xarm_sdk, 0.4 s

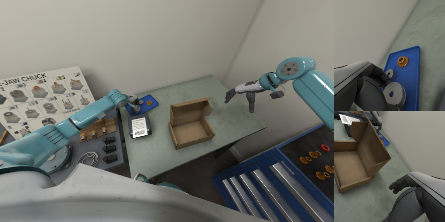R 542 -229 214, -12 -18 -98, 56 80 -21, 96, tips 15 -10 124, 21 104 125, 4 103 125. L 528 333 41, 0 0 -100, -99 -11 0, 42, tips 15 -17 124, 21 -75 125, 4 -73 125. Base. Head 14 52. Camera 122 18 615, 60 15 -79, 24 -97 0
right.set_servo_cartesian([542.1, -228.8, 214.1, -167.6, 0.0, 145.1])
right.set_gripper_position(850)
right.move_thumb(15.4, -10.2, 123.7)
right.move_index(21.2, 103.6, 125.0)
right.move_middle(3.8, 103.3, 125.4)
left.set_servo_cartesian([528.3, 333.0, 41.4, 179.9, 0.0, -83.4])
left.set_gripper_position(372)
left.move_thumb(15.4, -16.9, 124.0)
left.move_index(21.0, -74.6, 125.2)
left.move_middle(4.0, -73.1, 125.0)
base.move(0.0, 0.0, 0.0)
head.move(14.1, 52.0)

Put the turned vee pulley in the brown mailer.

right.set_servo_cartesian([542.2, -229.0, 214.2, -167.6, 0.0, 145.1])
right.set_gripper_position(849)
right.move_thumb(15.6, -10.3, 123.7)
right.move_index(21.1, 104.1, 124.7)
right.move_middle(3.8, 103.6, 125.4)
left.set_servo_cartesian([528.8, 333.3, 79.1, 179.8, 0.0, -83.5])
left.set_gripper_position(239)
left.move_thumb(17.2, -38.9, 119.2)
left.move_index(20.4, -57.1, 121.2)
left.move_middle(4.3, -64.7, 122.8)
base.move(0.0, -0.1, 0.0)
head.move(13.9, 52.0)
